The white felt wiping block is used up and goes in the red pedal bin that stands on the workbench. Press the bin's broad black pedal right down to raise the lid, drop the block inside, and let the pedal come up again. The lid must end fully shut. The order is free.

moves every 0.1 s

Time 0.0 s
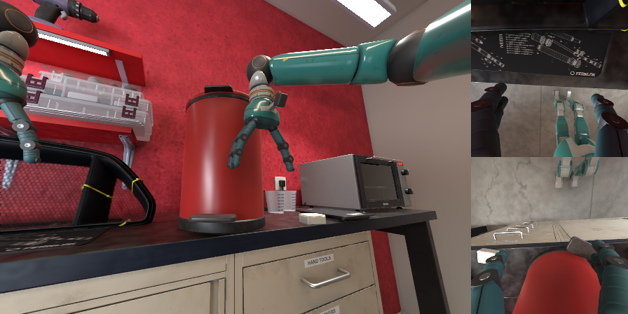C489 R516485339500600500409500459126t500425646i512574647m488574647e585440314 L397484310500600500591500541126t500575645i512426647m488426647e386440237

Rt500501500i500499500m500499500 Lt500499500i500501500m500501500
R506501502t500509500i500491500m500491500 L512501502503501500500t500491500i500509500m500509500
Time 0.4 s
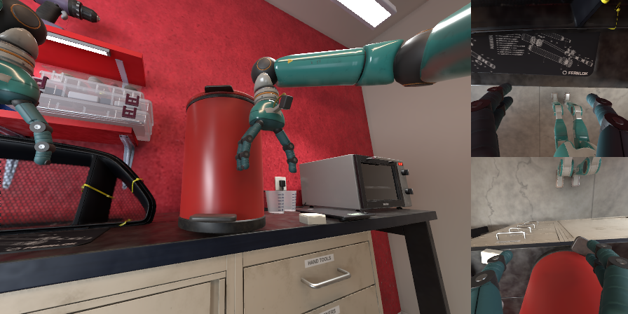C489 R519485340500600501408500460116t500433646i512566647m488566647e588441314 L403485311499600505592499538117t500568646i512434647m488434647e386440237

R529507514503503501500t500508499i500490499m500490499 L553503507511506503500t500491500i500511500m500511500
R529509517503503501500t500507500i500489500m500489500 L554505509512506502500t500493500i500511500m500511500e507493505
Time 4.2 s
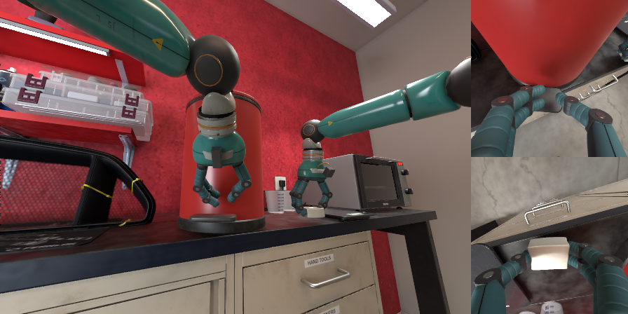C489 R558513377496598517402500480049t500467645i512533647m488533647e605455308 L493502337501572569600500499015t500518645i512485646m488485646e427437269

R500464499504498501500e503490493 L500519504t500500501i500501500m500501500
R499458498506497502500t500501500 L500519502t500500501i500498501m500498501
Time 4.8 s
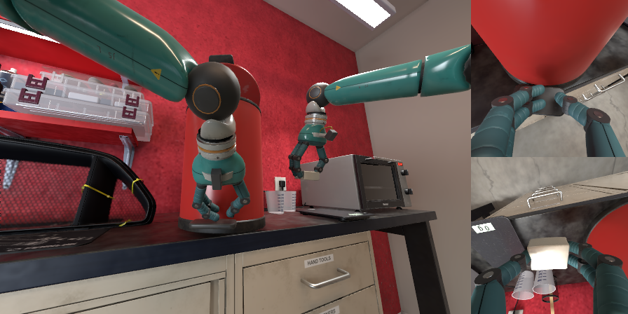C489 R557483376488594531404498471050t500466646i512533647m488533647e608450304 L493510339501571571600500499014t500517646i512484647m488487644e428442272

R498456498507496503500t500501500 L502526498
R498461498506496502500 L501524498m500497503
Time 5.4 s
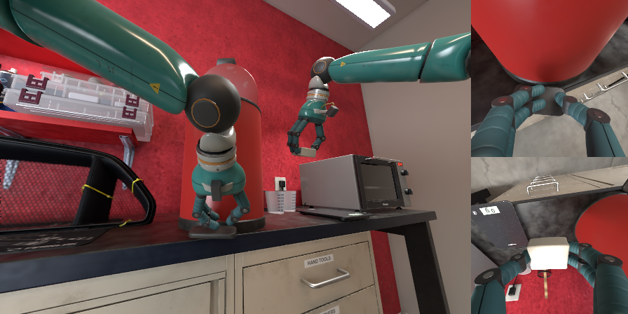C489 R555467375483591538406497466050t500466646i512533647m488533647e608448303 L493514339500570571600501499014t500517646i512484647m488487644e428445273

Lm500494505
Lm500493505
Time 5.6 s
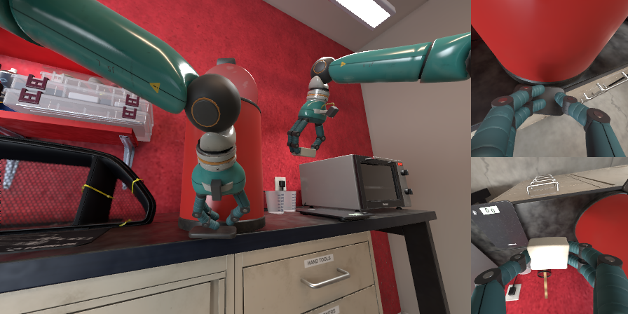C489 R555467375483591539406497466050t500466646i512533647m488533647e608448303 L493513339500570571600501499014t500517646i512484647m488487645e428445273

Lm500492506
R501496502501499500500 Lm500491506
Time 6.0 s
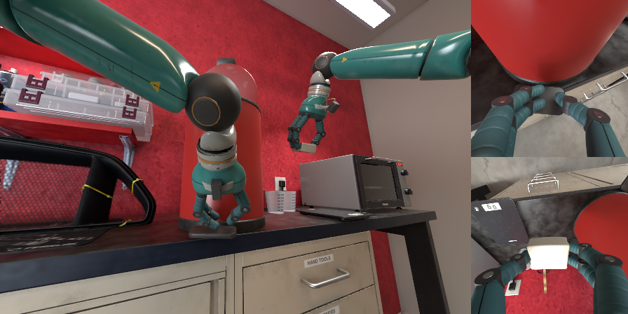C489 R556462375482589541407497464050t500466646i512533647m488533647e608447302 L493513339500570571600501499014t500517646i512484647m488487646e428444273

R501454501505497502500e492486500 Lm500490505
R498450501506497502500 Lm500489505
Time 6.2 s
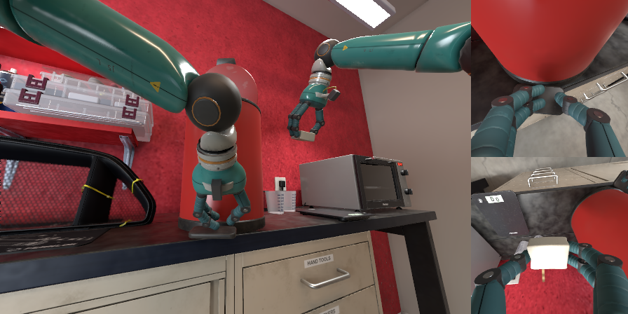C489 R556451375479587544408497462050t500466646i512533647m488533647e606445303 L493513338500570571600501499014t500517646i512484647m488487646e428445273

R495449500507496502500
R491451500506496502500 Lm500489505
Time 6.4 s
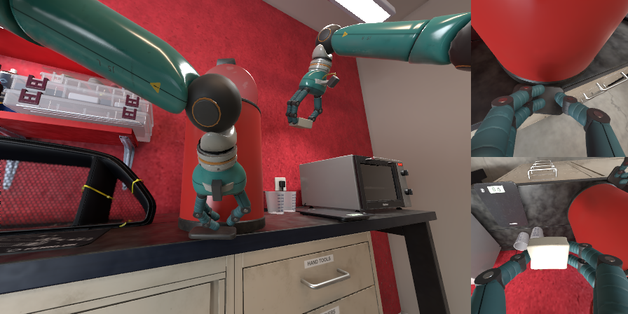C489 R555440375476585547409498459050t500466646i512533647m488533647e603441303 L493513339500570571600501499014t500517646i512484647m488486646e428445273

R485451500506496503500 Lm500488505
R478454499507496503500 L500518499
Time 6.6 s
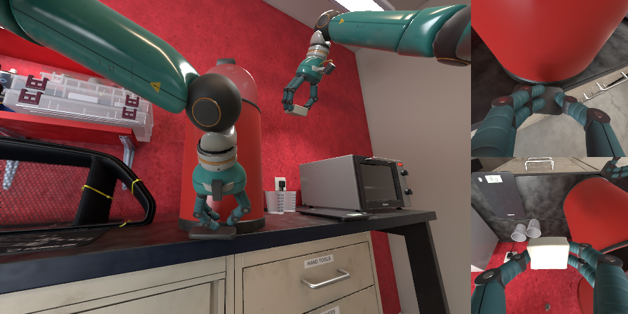C489 R551430374473582550410497456050t500466646i512533647m488533647e598437305 L493513339500570571600501499014t500517646i512484647m488486646e428445273

R471460499507497502500e477478501 Lm500488505
R465466498506497502500 Lm500487505
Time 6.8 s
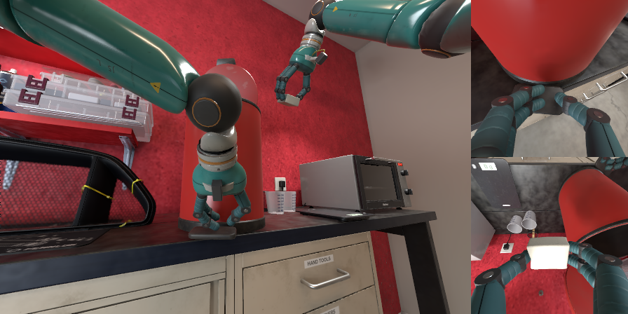C489 R544421373470579554411498454050t500466646i512533647m488533647e593433305 L493514338500570571600501499014t500517646i512484647m488486646e428445273

R458475498506496503500
R453485498507496503500
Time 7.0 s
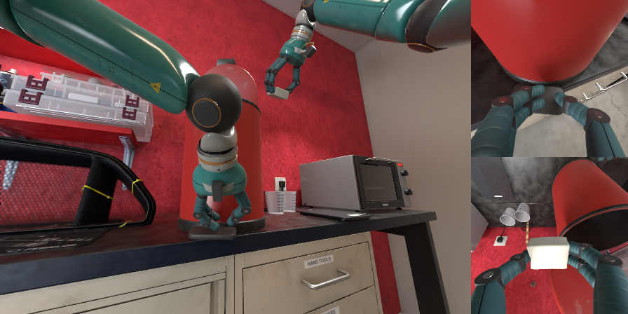C489 R537417373468577555412498452050t500466646i512533647m488533647e588429306 L493514339501570571600500499014t500517646i512484647m488486646e428445273

R450495499507496503500 Lm500487505
R449503499506496502500
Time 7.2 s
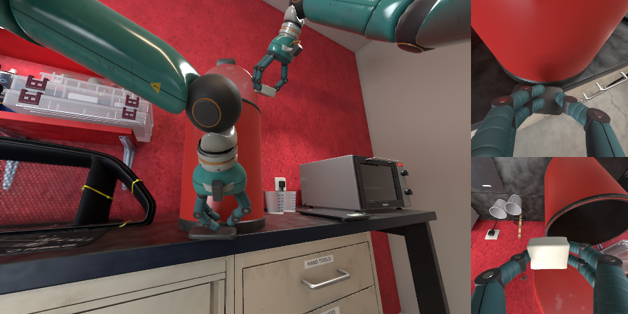C489 R524415372464572559414500448050t500466646i512533647m488533647e585428307 L493514338501570571600501499015t500517646i512484647m488486646e428445273

R449511500e481503510 Lm500486505
R450515500501499501500
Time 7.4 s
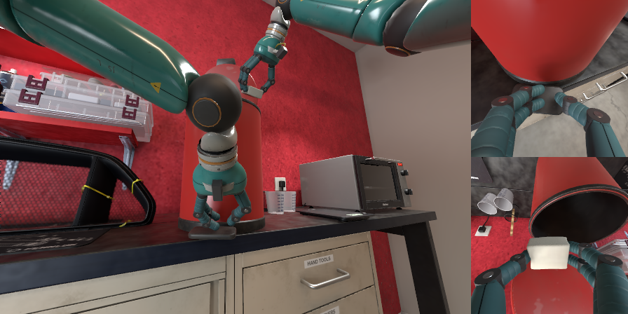C489 R513417371463571560415500447050t500466646i512533647m488533647e581428309 L493513339501570571600501499015t500517646i512484647m488485646e428444273

R453521502
R459521502
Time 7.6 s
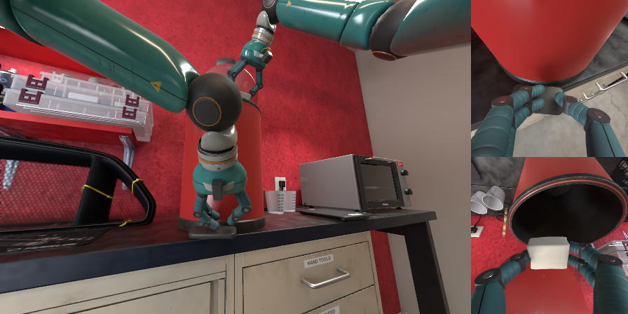C489 R505420371463571560415500447050t500466646i512533647m488533647e576428311 L494513338501570571600500499015t500517646i512484647m488485646e428444273

R468520502 Lm500486506
R478516502 Lm500485506
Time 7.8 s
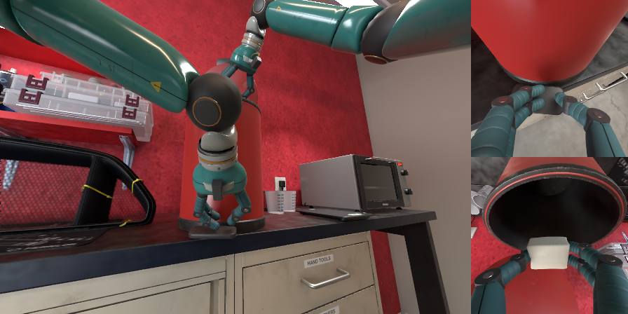C489 R498424371463571560415500447050t500466646i512533647m488533647e573429312 L493513338501570571600500499015t500517646i512484647m488485646e428444273

R489509502
hold
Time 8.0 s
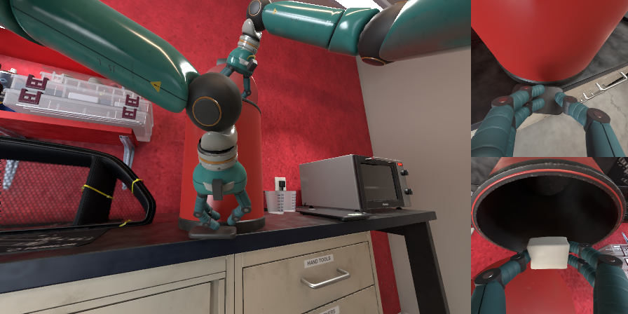C489 R495426371463571560415500447050t500466646i512533647m488533647e572429313 L494513338501570571600500499015t500517646i512484647m488485646e428444273

hold
hold
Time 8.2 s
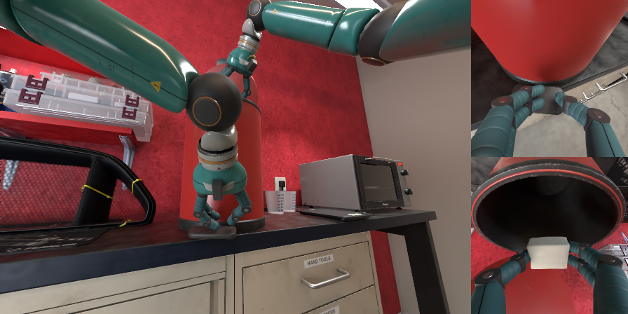C489 R495426371463571560415500447050t500466646i512533647m488533647e572429313 L494513338501570571600500499015t500517646i512484647m488485646e428444273

Lm500485505
R500502503 Lm500484505
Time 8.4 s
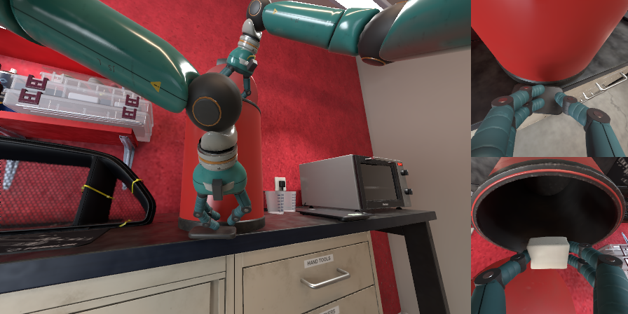C489 R495426371463571560415500447050t500466646i512533647m488533647e572429313 L494513338501570571600500499015t500517646i512484647m488485646e428444273

R500502505
R499502505
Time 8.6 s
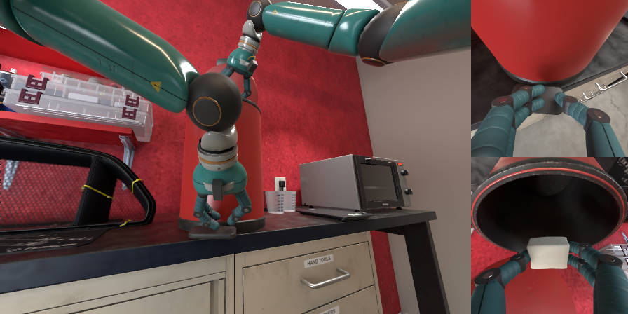C489 R495427372463571560415500447050t500466646i512533647m488533647e572430313 L494513338501570571600500499015t500517646i512484647m488485646e428444273

hold
hold
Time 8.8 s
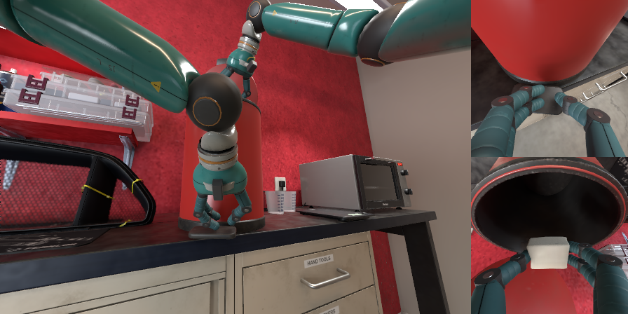C489 R495427372463571560415500447050t500466646i512533647m488533647e571430313 L494513338501570571600500499015t500517646i512484647m488485646e428444273

hold
hold
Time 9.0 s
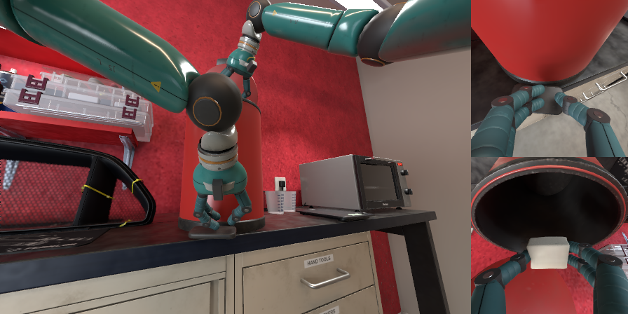C489 R495427372463571560415500447050t500466646i512533647m488533647e571430313 L494513338501570571600500499015t500517646i512484647m488485646e428444273

R500500503i500499500m500499500 Lm500484505
R501498502t500493502i500507502m500507502
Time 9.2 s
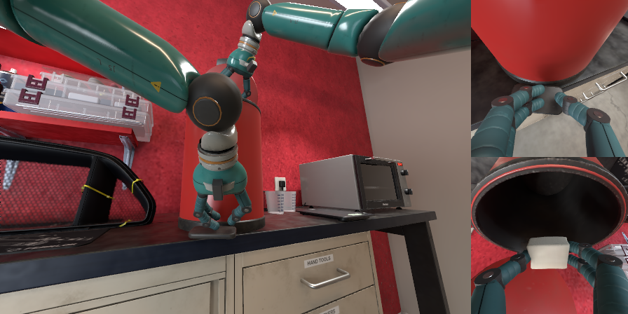C489 R495426372463571560415500447050t500466646i512533647m488533647e571430313 L494513338501570571600500499015t500517646i512484647m488485646e428444273

R505497499t500475503i500525503m500525503
R510497495t500464501i500533501m500534501
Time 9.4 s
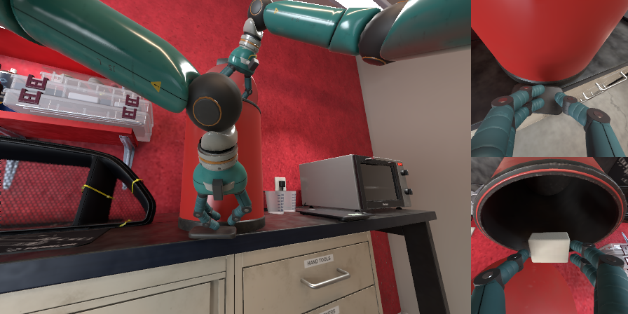C489 R497425371463571560415500447077t500452649i512547650m488546650e572429313 L494513338501570571600500499015t500517646i512484647m488485646e428444273

R519497489t500467498i500533498m500534498
R527497484t500481497m500521497
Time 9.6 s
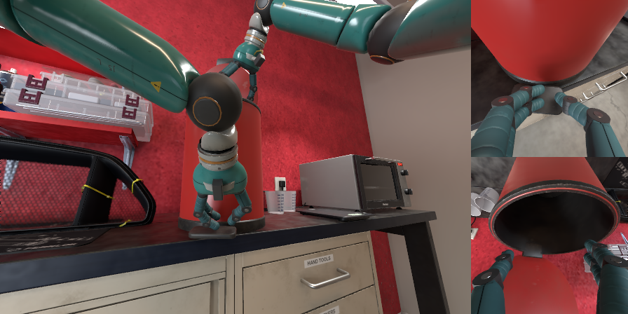C489 R501425368463571560415500447120t500430648i512567649m488568649e575430312 L494513338501570571600500499015t500517646i512484647m488485646e428444273

R536498479t500491497i500511497m500510497
R540499476
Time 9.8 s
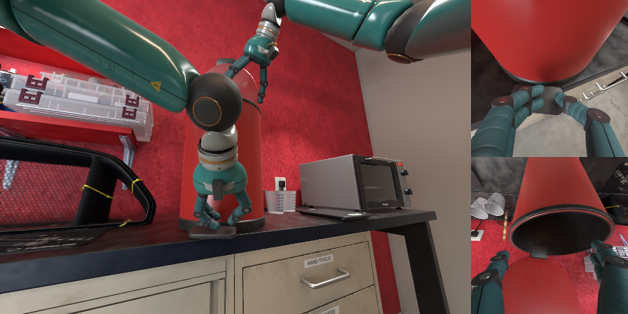C489 R507424364463570560415500447126t500427646i512572647m488573647e582431310 L494513338501570571600500499015t500517646i512484647m488485646e428444273

R543501475 Lm500483506
R543504475 L498517499
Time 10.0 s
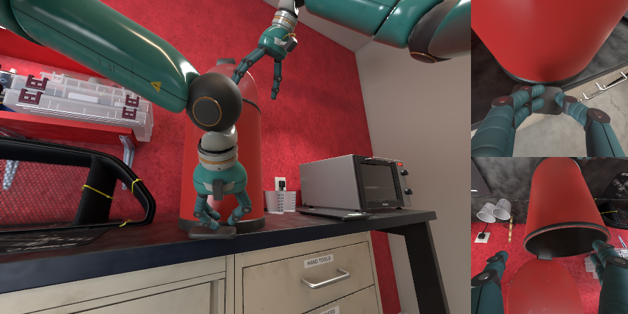C489 R519424356463570561415500447126t500425646i512574646m488574646e591433307 L494513338501570571600500499015t500517646i512484647m488484646e428445273

R543506475 L498509500e502499500
R543506475 L498501500e501495498
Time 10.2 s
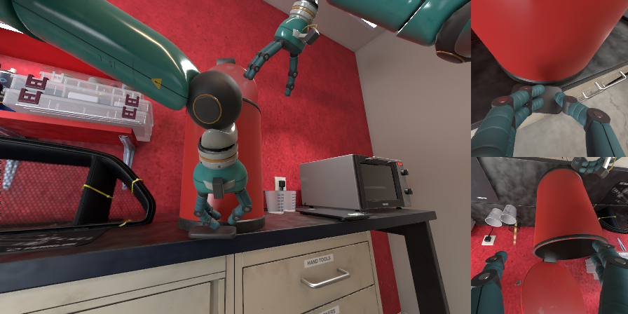C489 R528425350463570561415500447126t500425645i512574646m488574646e599436303 L494513338501571570600500498016t500517646i512484647m488483648e429443272

R542507475 L498495500e498497498
R540508474 L497490501m500485503e497496497
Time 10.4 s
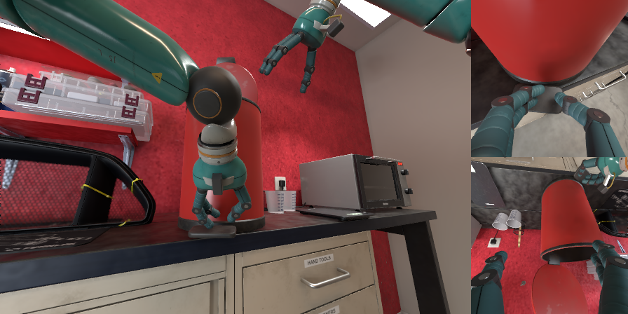C489 R537427345463570560415500447126t500424645i512574646m488574646e606440299 L493511338501572569600500499022t500517646i512484647m488471652e428442272

R535509477 L499487501
R528508481 L500486500500500500500m500499500
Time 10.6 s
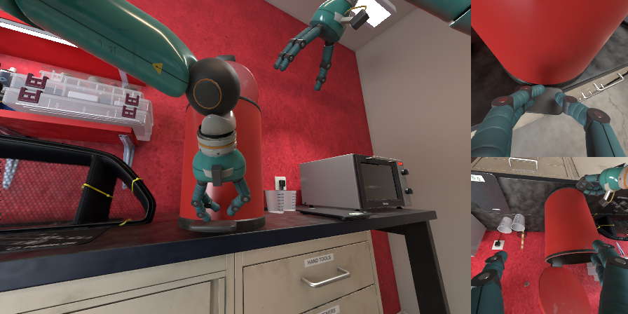C489 R545428340463570561415500447126t500424645i512574646m488574646e612443295 L493508338501572569600500499024t500517646i512484647m488468652e428441271

R516505490 L500486500m500503500
R505503497 L499485498m500505499
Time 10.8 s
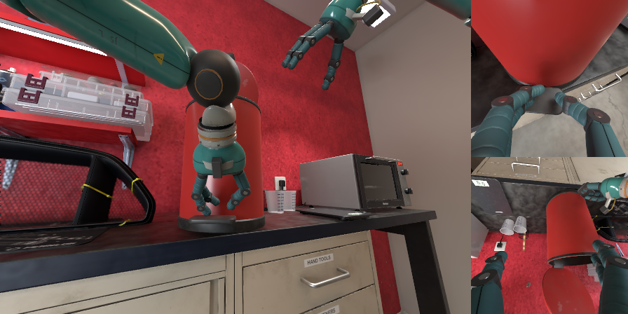C489 R547429338463570560415500447126t500424645i512574646m488574646e614446293 L493506338501572569600500499023t500517646i512484647m488468652e428439270

L495481488m500511498
L490477476t500503500i500497500m500511495
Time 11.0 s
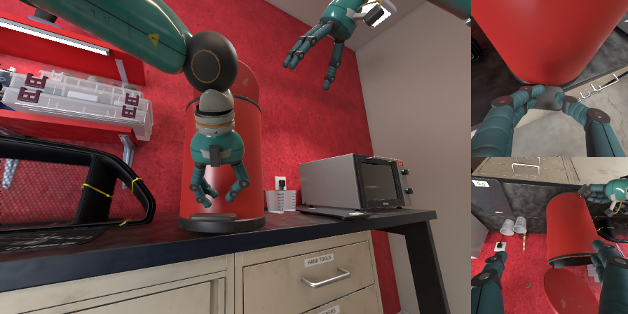C489 R547429338463571560415500447126t500424645i512574646m488574646e615446293 L492500334501572569600500499020t500517646i512484647m488474651e426437268

L481477467t500511500i500488500m500500496
L473478463t500519500i500480500m500488497e470480472
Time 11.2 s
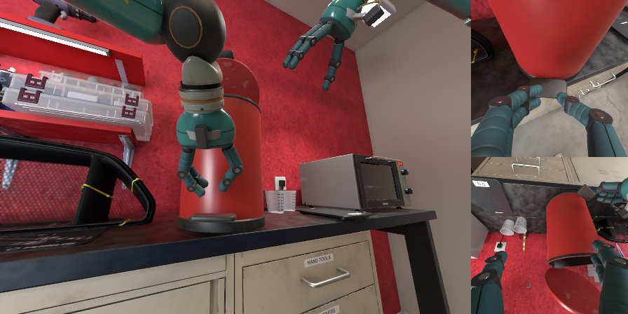C489 R547429338463571560415500447126t500424645i512574646m488574646e615446293 L487495327501572570600500499027t500523646i512479647m488477648e421433264

L467482462t500525500i500475500m500477499e465482468
Re499501502 L465484462t500528499i500472499m500473499e463487465
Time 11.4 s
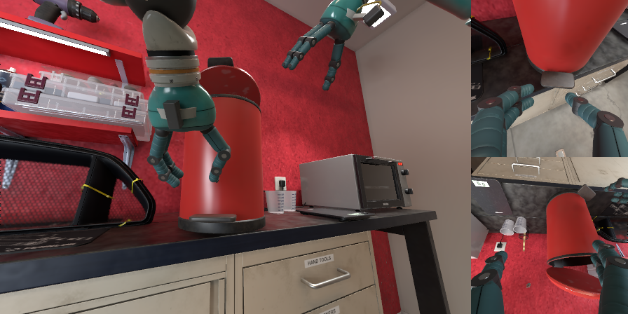C489 R547430338463571560415500447126t500424645i512574646m488574646e615446293 L480492318501572570600500499056t500537646i512464647m488464647e414429256

L466488466t500528499i500471499m500471499e465493466
L470492472t500528500i500475500m500473500e470496469
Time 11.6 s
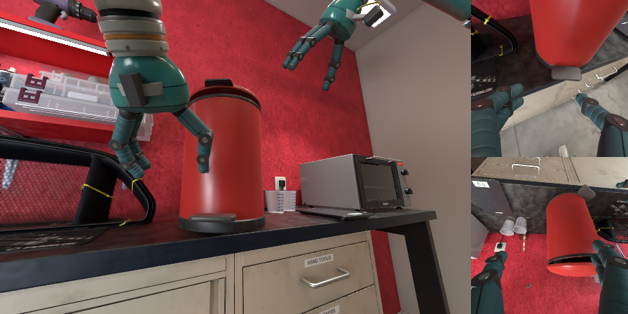C489 R547429338463571560415500447126t500424645i512574646m488574646e615446294 L473489311501572570600500499090t500555646i512447647m488447647e406427249

L482495484t500524500i500476500m500480500
Lt500516500
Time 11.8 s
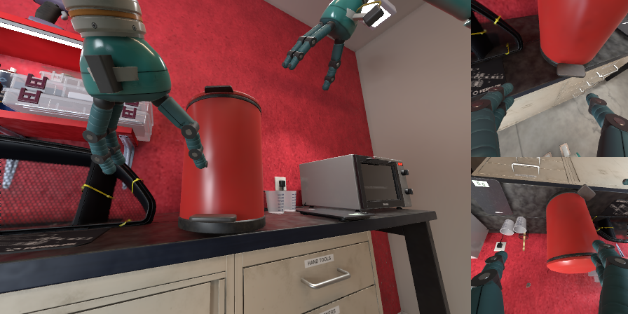C489 R547429338463571560415500447126t500424645i512574646m488574646e615446294 L470488309501572570600500499120t500570646i512432647m488433647e401427244

L500501500t500507500i500490499m500491499
Lt500503499
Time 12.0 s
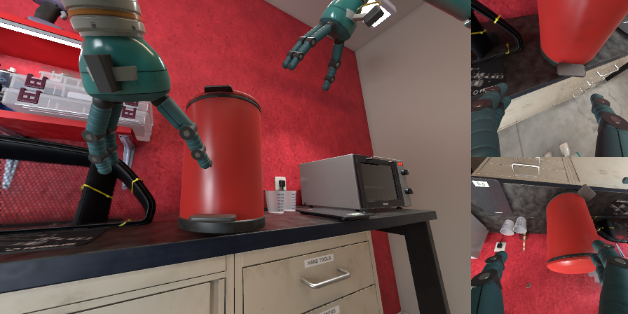C489 R547430338463571560415500447126t500424645i512574646m488574646e614446293 L470488309501572569600500499126t500574646i512427647m488429647e401426244

Lt500501500
hold
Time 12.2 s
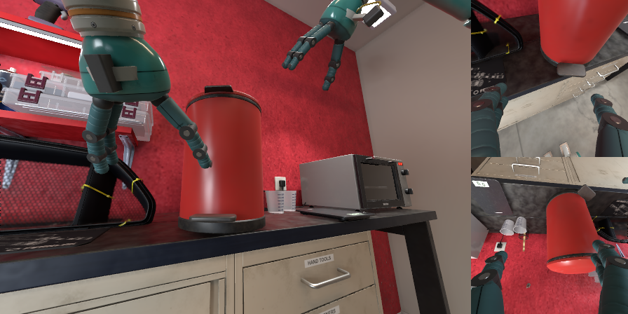C489 R547429338463571560415500447126t500424645i512574646m488574646e615446293 L470488309501572569600500499126t500575646i512426646m488426646e401426244

R500500499
R500499498
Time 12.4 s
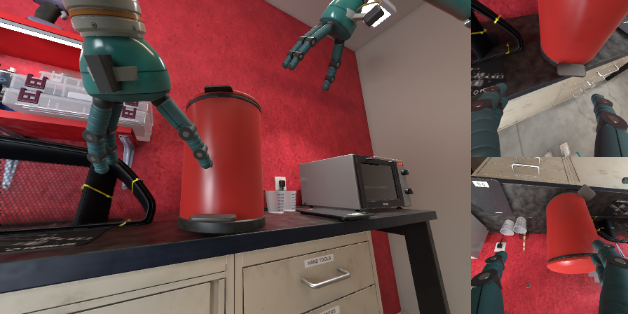C489 R547429338463571560415500447126t500424645i512574646m488574646e615446293 L470488309501572569600500499126t500575646i512426646m488426646e401426244

hold
hold
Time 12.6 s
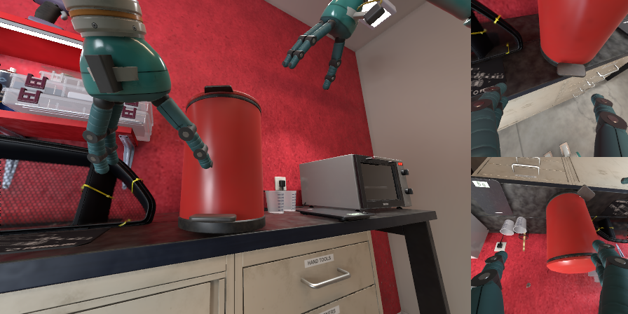C489 R547429337463571560415500447126t500424645i512574646m488574646e614446293 L470488309501572569600500499126t500575646i512426646m488426646e401426244

hold
hold
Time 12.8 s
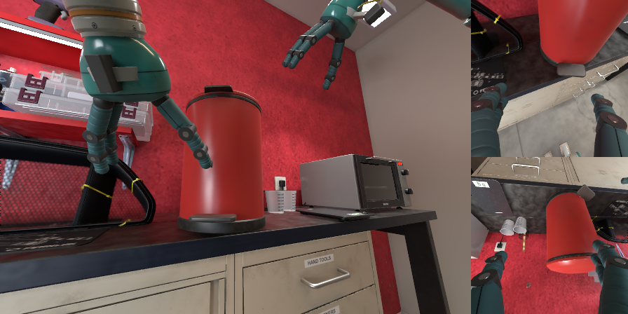C489 R547429337463571560415500447126t500424645i512574646m488574646e614446293 L470488309501572569600500499126t500575646i512426646m488426646e401426244

hold
hold
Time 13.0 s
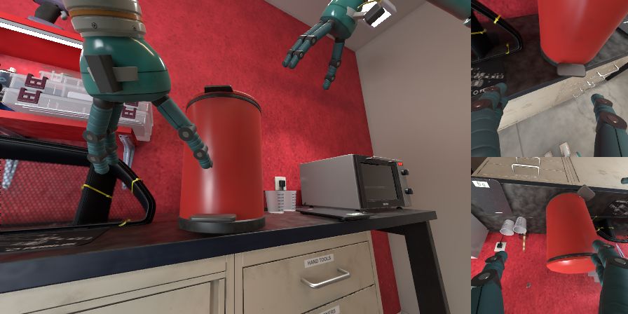C489 R547429337463571560415500447126t500424645i512574646m488574646e614446293 L470488309501572569600500499126t500575646i512426646m488426646e401426244

hold
hold
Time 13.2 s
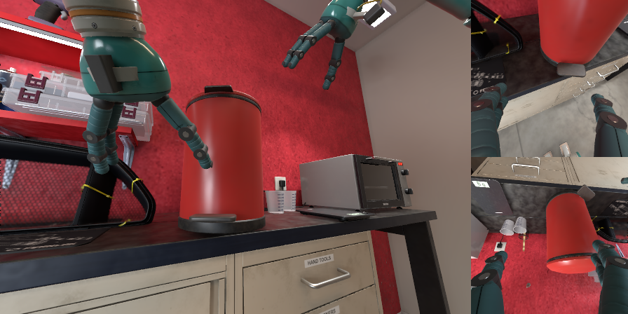C489 R547429337463571560415500447126t500424645i512574646m488574646e614446293 L470488309501572569600500499126t500575646i512426646m488426646e401426244

hold
hold
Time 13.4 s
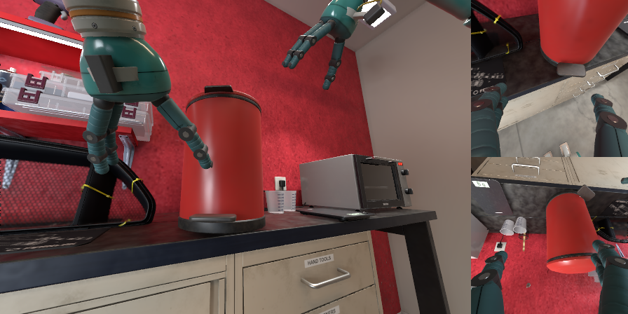C489 R547429337463571560415500447126t500424645i512574646m488574646e614446293 L470488309501572569600500499126t500575646i512426646m488426646e401426244

hold
hold
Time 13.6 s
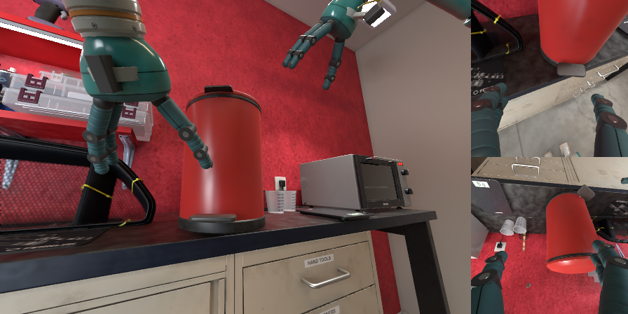C489 R547429337463571560415500447126t500424645i512574646m488574646e614446293 L470488309501572569600500499126t500575646i512426646m488426646e401426244

hold
hold
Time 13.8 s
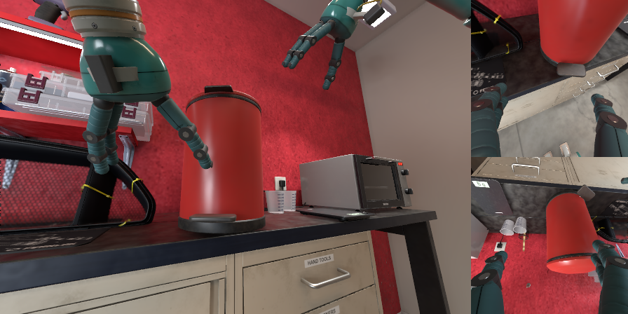C489 R547429337463571560415500447126t500424645i512574646m488574646e614446293 L470488309501572569600500499126t500575646i512426646m488426646e401426244

done
